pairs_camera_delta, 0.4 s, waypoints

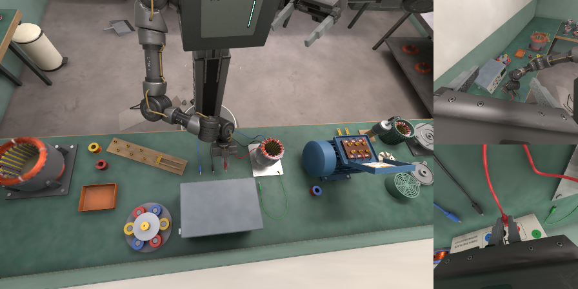R 41 96 929, 7 80 59, 99 -10 2, 11. L 193 -290 501, -69 70 17, -52 -65 56, 110. Base. Camera 946, 9 -41 -91

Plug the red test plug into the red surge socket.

R: position x=-19 y=+16 z=-66 rotation rx=+1.3 ry=+9.9 rz=-4.2 grip=-11 | L: position x=-1 y=+0 z=-1 rotation rx=+0.0 ry=+0.0 rz=+0.0
